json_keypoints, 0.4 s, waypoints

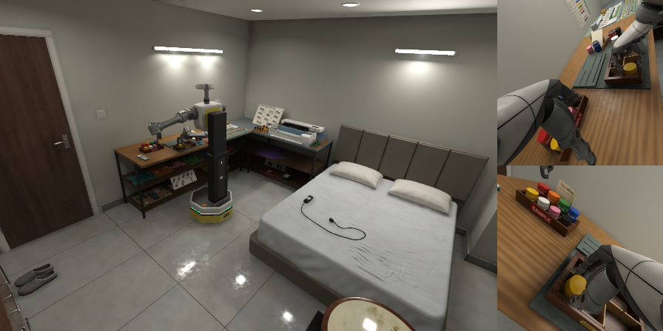R 433 111 74, 0 3 -100, 100 8 0, 36, tips 14 24 134, 25 76 136, 7 76 135, -11 47 61. L 490 361 182, 0 0 -100, -69 72 0, 104, tips 9 10 133, 25 -112 135, 6 -113 135, -11 -113 131. Base. Camera -1954 1803 1179, 55 -72 -43, -78 -63 5
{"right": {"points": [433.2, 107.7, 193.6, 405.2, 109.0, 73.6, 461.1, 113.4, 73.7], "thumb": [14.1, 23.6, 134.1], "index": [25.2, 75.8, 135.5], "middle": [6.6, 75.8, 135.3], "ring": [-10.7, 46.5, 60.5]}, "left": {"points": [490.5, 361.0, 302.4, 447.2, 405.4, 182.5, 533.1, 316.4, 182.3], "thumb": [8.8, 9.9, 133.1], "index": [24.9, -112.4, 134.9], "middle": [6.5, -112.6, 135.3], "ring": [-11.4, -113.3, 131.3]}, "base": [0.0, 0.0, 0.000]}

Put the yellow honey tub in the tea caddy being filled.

{"right": {"points": [433.1, 107.5, 191.8, 403.6, 108.8, 71.8, 462.5, 113.3, 71.9], "thumb": [13.8, 21.7, 133.1], "index": [24.9, 77.9, 135.6], "middle": [7.0, 78.0, 135.4], "ring": [-10.6, 45.9, 60.6]}, "left": {"points": [490.4, 360.8, 302.5, 447.2, 405.2, 182.6, 533.1, 316.2, 182.5], "middle": [6.5, -112.5, 135.3]}, "base": [0.0, -0.1, 0.000]}
